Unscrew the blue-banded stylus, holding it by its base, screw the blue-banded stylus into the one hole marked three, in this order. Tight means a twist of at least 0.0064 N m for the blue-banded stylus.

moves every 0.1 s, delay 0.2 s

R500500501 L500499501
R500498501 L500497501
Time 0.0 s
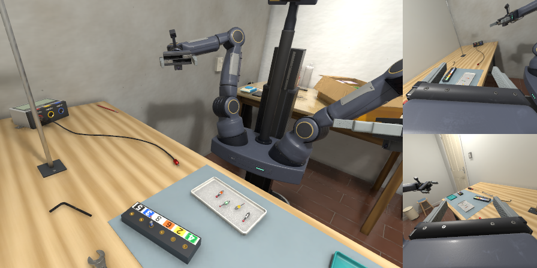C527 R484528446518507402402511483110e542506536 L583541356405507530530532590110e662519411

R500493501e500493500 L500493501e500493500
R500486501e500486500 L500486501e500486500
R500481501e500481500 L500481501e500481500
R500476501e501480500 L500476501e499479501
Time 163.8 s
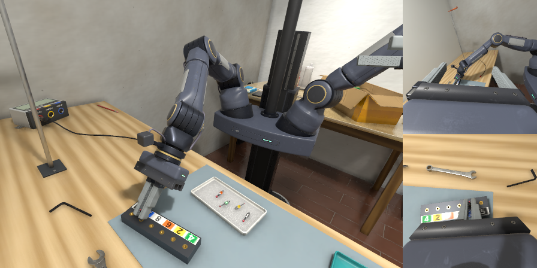C527 R474591330460577449421500561006e504517433 L583504356405507530530532590110e662481412

R499499502499522500500
R500499502500511500500
hold
R500499502
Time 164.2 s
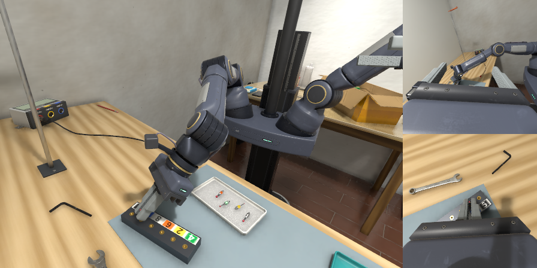C527 R474591330442576472456500590006e517531423 L583504356405507530530532590110e661481412

hold
R500499502499500500510
R500499502499500500508
hold
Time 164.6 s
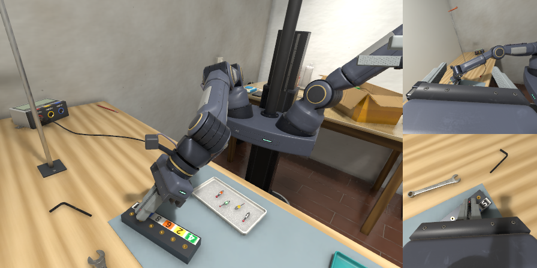C527 R474591330441576473459500591006e518533423 L583503356405507530530532590110e661481412

hold
hold
hold
R499499502500495500500
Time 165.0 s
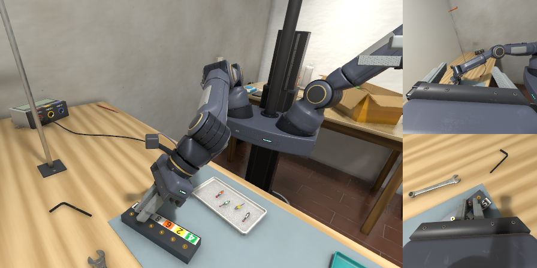C527 R474591330441576473459500591014e518532423 L583503356405507530530532590110e661481412

R499499501500485500500e487473509
R500499501500477500500
R501500501500467500500
R501500501501458499500
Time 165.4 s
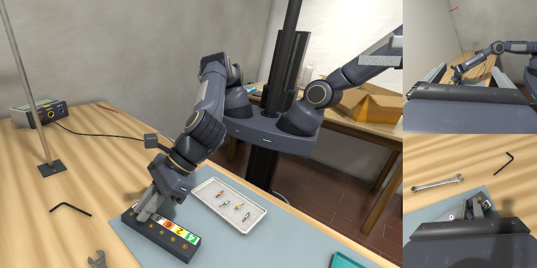C527 R474591330447576462442500581014e513522427 L583503356405507530530532590110e661481412

R501499501501457499500
R502499501499462499500
R502499501499463500500
R500498500499464500500
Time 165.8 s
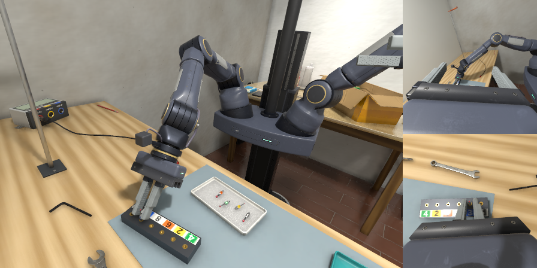C527 R475591330479577440406500533014e493518439 L583503356405507530530532590110e661481412

R499498501500465499500
R499499501500468499500
R500500501500471500500
R501500502499474500500
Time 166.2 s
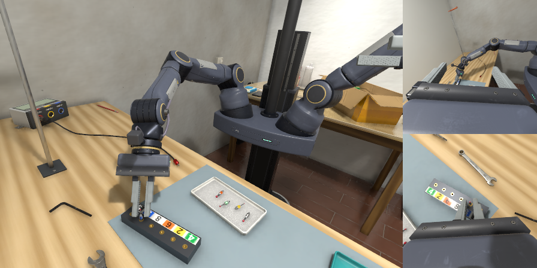C527 R475591330507577436401500488014e482530444 L583503356405507530530532590110e662481412

R502500502499483499500
R501500502500493500496
R501499502
hold
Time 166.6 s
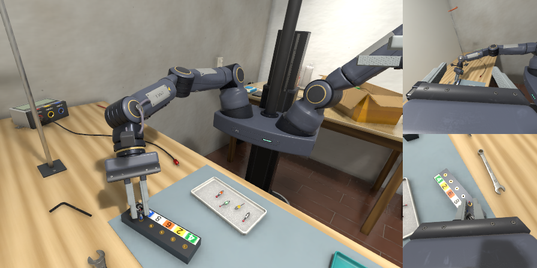C527 R475591330527576442409500458014e486542438 L583504356405507530530532590110e661481412

hold
R500499501500500500497
hold
R500499502500500500497
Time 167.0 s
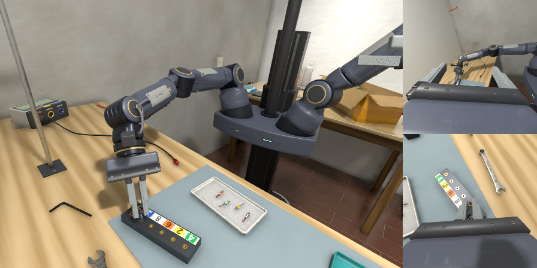C527 R475591330527577442409500458007e486542438 L583503356405507530530532590110e661481412

hold
R500499501499502500500
R500499501500511500506
R499499501500520500500
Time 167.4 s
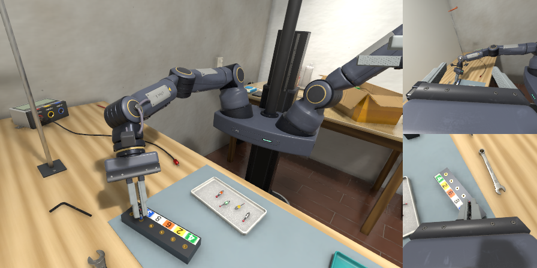C527 R475591330527577442409500458006e486542438 L583503356405507530530532590110e661481412

R499499501499528500500e490468513
R499499501499532499500
R500500501500534499500
R500500502501534499500
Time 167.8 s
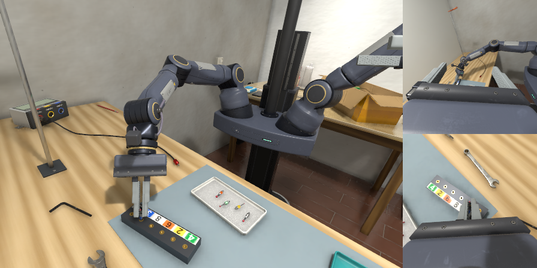C527 R475591330501576435400499497006e482529444 L583503356405507530530532590110e662481412

R500500502501536499500
R499500502500537499500
R499499502500538499500
R499499502500538499500
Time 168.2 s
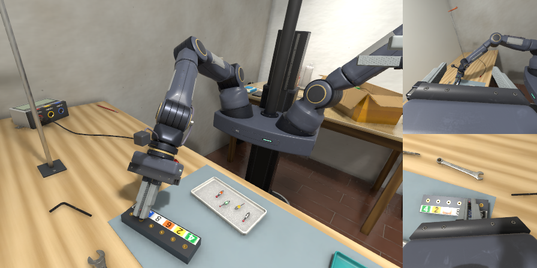C527 R474591330472577442409499542006e494518438 L583504356405507530530532590110e662481412

R499499502499536500500
R499499502499531500500
R499499502499523500500
R500499502500512500500
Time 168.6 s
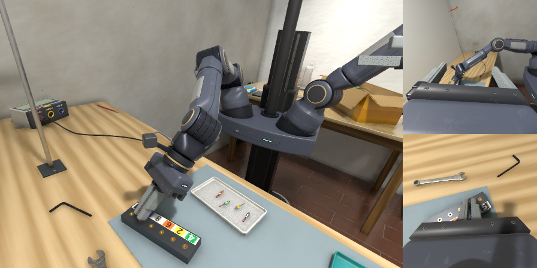C527 R474591330446576464445500583006e512522427 L583504356405507530530532590110e661481412

R500499502
hold
hold
R500499502500500500510
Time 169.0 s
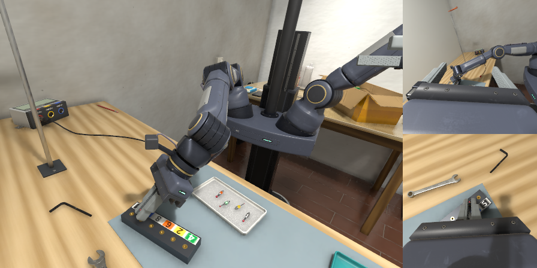C527 R474591330441577473459500591006e518533423 L583503356405507530530532590110e661481412

R500499502500500500508
hold
hold
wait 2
R500499502499496500500
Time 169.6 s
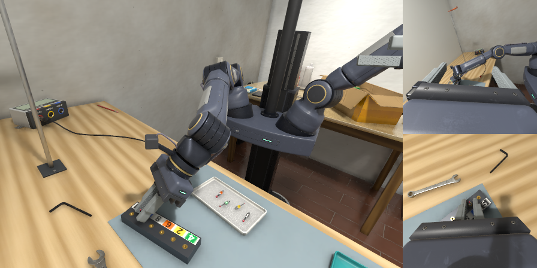C527 R474591330441576473459500591014e518533423 L583503356405507530530532590110e661481412

R499499501500486500500
R499499501500478500500e480467514
R500500501500468500500
R501499501500459499500
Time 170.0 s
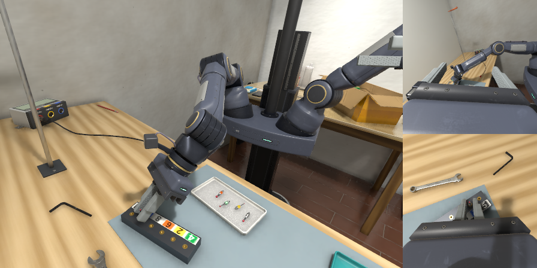C527 R474591330445576466446500584014e515527425 L583503356405507530530532590110e661481412

R501499501500458499500
R501499501500460499500
R502498500500463500500
R501498500499464500500
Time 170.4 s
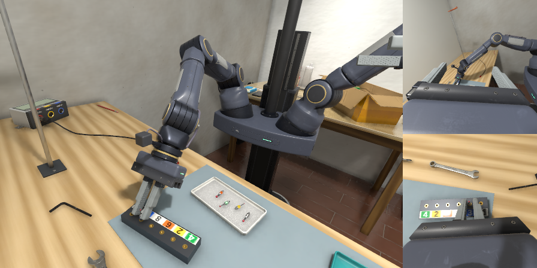C527 R474592330473577442409499542014e499517436 L583503356405507530530532590110e662481412

R500498501499465499500
R499499501499467499500
R499500501500470499500
R501500502500474500500
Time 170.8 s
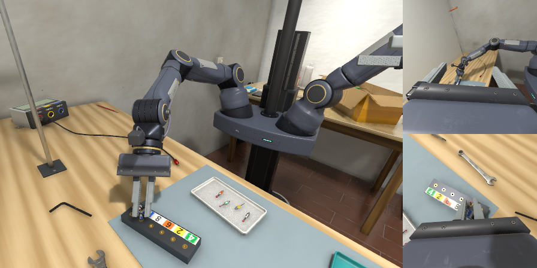C527 R475591330507577436401499489014e482529444 L583503356405507530530532590110e662481412

R502500502499482500500
R501500502499493500496
hold
R500498502500500500500
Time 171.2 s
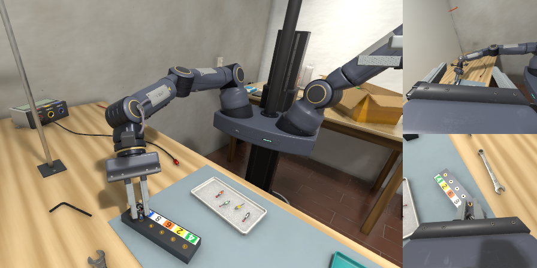C527 R475591330527576441409500458014e485542439 L583504356405507530530532590110e662481412

hold
R500499501500500500497
hold
R500499502500500500497
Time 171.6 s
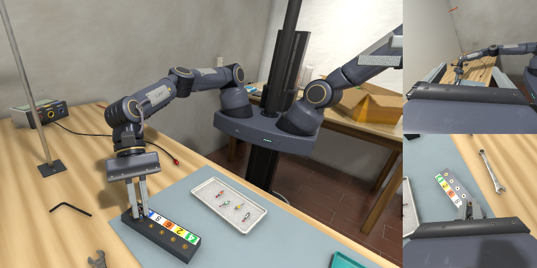C527 R475591330527576441409500458007e485542438 L583503356405507530530532590110e662481412

hold
R500499502500501500500
R500499501500509500506
R500499501500520500500
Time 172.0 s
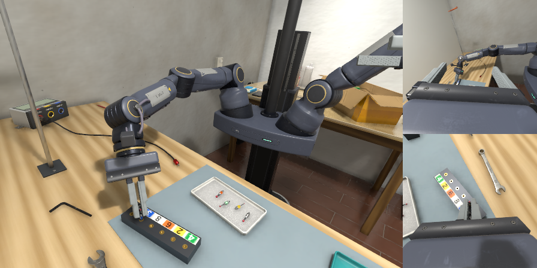C527 R475591330527577441409500458006e485542439 L583503356405507530530532590110e662481412

R499499501500527500500e490470514
R499499501500531500500
R500500501500534499500
R500500502500535499500
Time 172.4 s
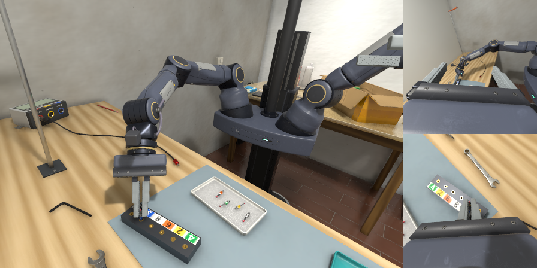C527 R475591330507577436401499489006e481534444 L583503356405507530530532590110e662481412

R500500502500535499500
R499500502500537499500
R499499502500538499500
R499499502500538499500
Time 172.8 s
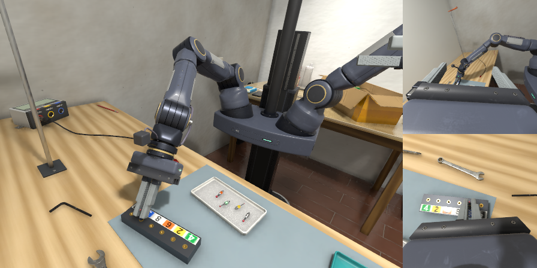C527 R474591330473576441409500541006e493518439 L583503356405507530530532590110e662481412

R499499502500537500500
R499499502499532500500
R499499502499525500500
R500499502499513500500
